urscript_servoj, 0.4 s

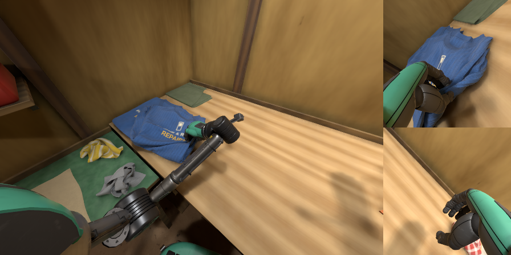R joints 94 106 -82 127 65 -50 39, 459 -420 993, 20 -3 -98, 97 -13 20, 38, tips 15 20 124, 21 73 125, 4 73 125, -13 74 122, -28 76 110. L joints 33 2 -36 103 -38 -115 69, 513 131 866, 12 18 -98, -55 -80 -21, 2, tips 17 -45 121, 22 -64 127, 4 -61 125, -12 -57 121, -27 -56 109. Torso joints 227. Base. Head 17 34. Camera 148 26 1283, 70 24 -67, 29 -96 -4
servoj([1.6321, 1.8470, -1.4349, 2.2244, 1.1258, -0.8803, 0.6842]) # right
rq_move(154) # right
set_thumb([0.015, 0.020, 0.124]) # right
set_index([0.021, 0.073, 0.125]) # right
set_middle([0.004, 0.073, 0.125]) # right
set_ring([-0.013, 0.074, 0.122]) # right
set_little([-0.028, 0.076, 0.110]) # right
servoj([0.5772, 0.0306, -0.6226, 1.7994, -0.6646, -2.0143, 1.2064]) # left
rq_move(249) # left
set_thumb([0.017, -0.045, 0.121]) # left
set_index([0.022, -0.064, 0.127]) # left
set_middle([0.004, -0.061, 0.125]) # left
set_ring([-0.012, -0.057, 0.121]) # left
set_little([-0.027, -0.056, 0.109]) # left
set_torso([0.227])
set_base([0.000, 0.000, 0.0000])
set_head([0.3000, 0.5997])

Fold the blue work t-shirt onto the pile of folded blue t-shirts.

servoj([1.6321, 1.8475, -1.4353, 2.2242, 1.1264, -0.8793, 0.6836]) # right
servoj([0.6143, -0.1345, -0.5882, 1.6581, -0.7093, -2.0073, 1.2298]) # left
rq_move(255) # left
set_thumb([0.019, -0.069, 0.109]) # left
set_index([0.020, -0.040, 0.117]) # left
set_middle([0.004, -0.052, 0.121]) # left
set_ring([-0.012, -0.054, 0.120]) # left
set_little([-0.027, -0.057, 0.109]) # left
set_base([0.000, 0.000, 0.0002])
